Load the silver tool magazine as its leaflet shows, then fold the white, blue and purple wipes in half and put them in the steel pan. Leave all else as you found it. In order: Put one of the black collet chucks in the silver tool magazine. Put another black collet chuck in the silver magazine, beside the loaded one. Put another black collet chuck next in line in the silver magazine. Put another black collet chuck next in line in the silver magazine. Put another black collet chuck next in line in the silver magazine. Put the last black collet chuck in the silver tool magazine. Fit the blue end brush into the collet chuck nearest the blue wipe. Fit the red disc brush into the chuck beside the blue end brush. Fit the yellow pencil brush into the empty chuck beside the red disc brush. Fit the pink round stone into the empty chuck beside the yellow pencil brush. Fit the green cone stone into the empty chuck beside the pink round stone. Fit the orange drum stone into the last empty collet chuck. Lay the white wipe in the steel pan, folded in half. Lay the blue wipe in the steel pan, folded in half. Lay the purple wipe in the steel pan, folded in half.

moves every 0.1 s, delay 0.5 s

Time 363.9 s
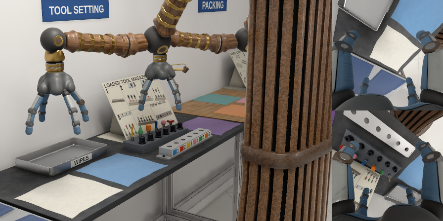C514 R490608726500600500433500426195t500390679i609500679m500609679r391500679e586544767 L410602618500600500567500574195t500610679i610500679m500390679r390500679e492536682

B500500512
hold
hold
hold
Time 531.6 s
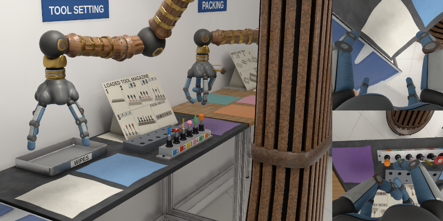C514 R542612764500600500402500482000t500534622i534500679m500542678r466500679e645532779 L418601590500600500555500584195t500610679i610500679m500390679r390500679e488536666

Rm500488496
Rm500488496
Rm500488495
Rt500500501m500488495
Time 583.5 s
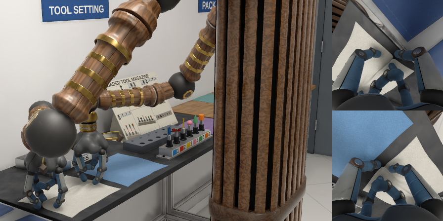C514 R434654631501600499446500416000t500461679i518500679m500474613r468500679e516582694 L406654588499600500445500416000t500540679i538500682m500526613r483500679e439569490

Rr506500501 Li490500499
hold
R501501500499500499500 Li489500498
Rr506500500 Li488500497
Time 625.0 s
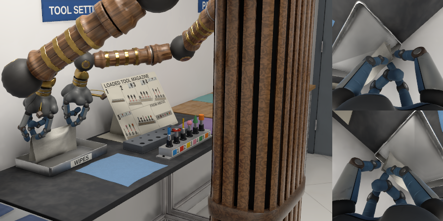C514 R400627720474595517445500416000t500461679i509499677m500474613r491501677e520550733 L374627676474595517445500416000t500540679i510499677m500526613r490500677e403552560

R503502498 L502505498
R502502498 L502504499
R502501498 L502503499
L501502499
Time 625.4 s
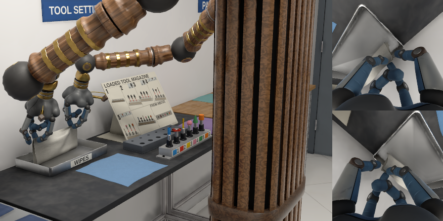C514 R402629719474595517445500416000t500461679i509499677m500474613r491501677e521551733 L376630675474595517445500416000t500540679i510499677m500526613r490500677e404553559

hold
hold
hold
hold
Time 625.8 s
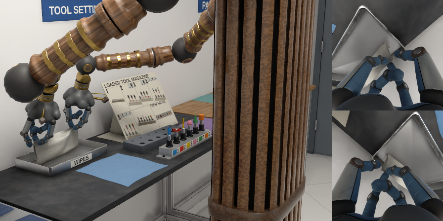C514 R402630719474595517445500416000t500461679i509499677m500474613r491501677e522552732 L376632675474595517445500416000t500540679i510499677m500526613r490500677e405554559

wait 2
L500497499
L500496500
L500495500
L499494500
R500499500 L498494501
L498495501
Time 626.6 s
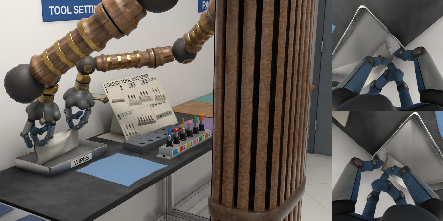C514 R402630719474595517445500416000t500461679i509499677m500474613r491501677e522552732 L376633675474595517445500416000t500540679i510499677m500526613r490500677e405554559

L496497502
R500498499 L495498502
L495498503
R500499500 L496498503
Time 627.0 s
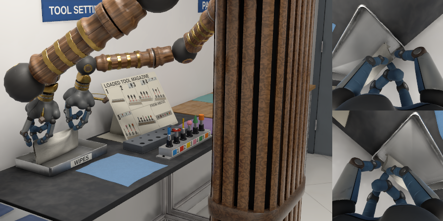C514 R402630719474595517445500416000t500461679i509499677m500474613r491501677e522552732 L376631675474595517445500416000t500540679i510499677m500526613r490500677e405554559

L496499503
L496499502e498495506
L497499501
R500499499 L497499501
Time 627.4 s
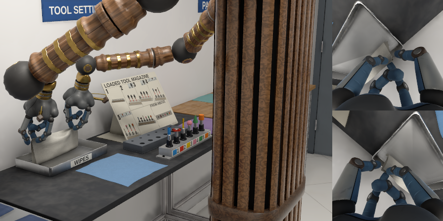C514 R402630719474595517445500416000t500461679i509499677m500474613r491501677e521551732 L374630676474595516445500416000t500540679i510499677m500526613r490500677e404553561

hold
hold
hold
hold
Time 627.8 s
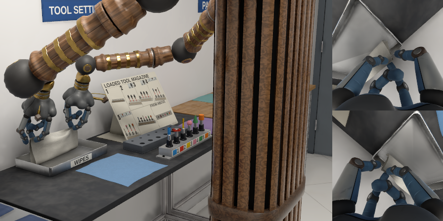C514 R402630719474595517445500416000t500461679i509499677m500474613r491501677e521551732 L371630678474595517445500416000t500540679i510499677m500526613r490500677e403551563

hold
hold
hold
hold
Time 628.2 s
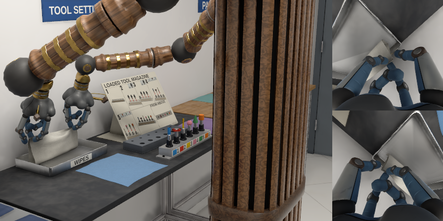C514 R402630719474595517445500416000t500461679i509499677m500474613r491501677e521551732 L371630678474595517445500416000t500540679i510499677m500526613r490500677e403551564

hold
R502500498 L501501499
R503502498 L501503499
R504503497 L501505498
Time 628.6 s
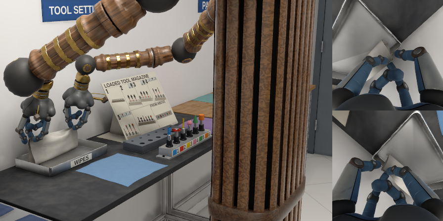C514 R402630719474595517445500416000t500461679i509499677m500474613r491501677e521551732 L371630678474595517445500416000t500540679i510499677m500526613r490500677e403551563

R504503497 L502505498
R504503497 L502505498
R505503498 L503505498
R505503497 L504505498
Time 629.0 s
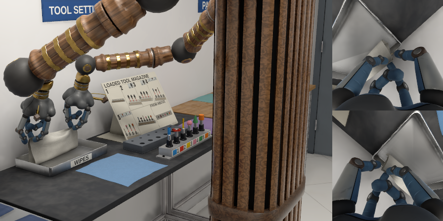C514 R402630719474595517445500416000t500461679i509499677m500474613r491501677e521551732 L371630678474595517445500416000t500540679i510499677m500526613r490500677e404551564

R505504497 L504504498
R506504496 L505504497
R506504496 L506505496
R505504496499499498500 L506505495499500499500
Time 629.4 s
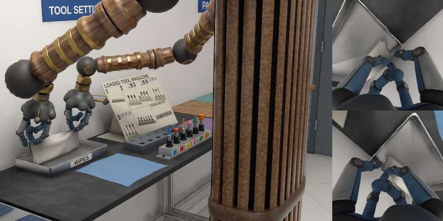C514 R403632718474595517445500416000t500461679i509499677m500474613r491501677e522553732 L371633678474595517445500416000t500540679i510499677m500526613r490500677e404552563

R505505496498499497500 L505505495499500497500
R505505496498500497500 L505505496498500496500
R505505496498501496500 L506505496497500496500
R505504497497500496500e491496499 L506504497497500496500
